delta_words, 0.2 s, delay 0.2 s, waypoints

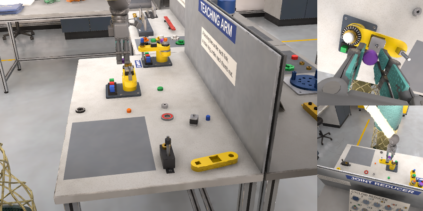R -154 478 1327, -1 100 0, 15 0 -99, 29. Base. Camera 652, -1 47 88, 100 2 0

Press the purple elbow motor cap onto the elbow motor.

R right 24 down 6 near 8 tipaway 0 close 8 B501500500
